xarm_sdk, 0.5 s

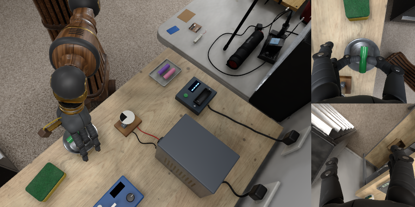R 699 -237 154, 0 0 -100, 0 100 0, 126, tips 0 -75 145, 23 74 147, 0 74 147, -23 74 147. L 740 225 71, 19 -19 -96, -71 -71 0, 12, tips 0 16 129, 23 -78 145, 0 -13 131, -23 -77 146. Camera 973 425 706, -47 7 -88, 5 100 6
right.set_servo_cartesian([699.5, -236.8, 153.7, -180.0, 0.0, -180.0])
right.set_gripper_position(850)
right.move_thumb(0.0, -75.3, 145.1)
right.move_index(23.0, 73.6, 146.7)
right.move_middle(0.0, 73.6, 146.7)
right.move_ring(-23.0, 73.6, 146.7)
left.set_servo_cartesian([739.8, 225.4, 70.9, 180.0, -15.2, -44.9])
left.set_gripper_position(78)
left.move_thumb(0.0, 16.3, 128.7)
left.move_index(23.0, -77.8, 145.5)
left.move_middle(0.0, -13.0, 131.0)
left.move_ring(-23.0, -77.2, 145.6)

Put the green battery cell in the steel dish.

right.set_servo_cartesian([700.9, -234.9, 153.9, -180.0, 0.0, -179.9])
left.set_servo_cartesian([740.6, 227.6, 67.3, 179.9, -15.2, -44.8])
left.set_gripper_position(0)
left.move_thumb(0.0, 12.2, 126.7)
left.move_index(23.0, -77.1, 145.5)
left.move_middle(0.0, -7.0, 127.8)
left.move_ring(-23.0, -77.9, 144.8)
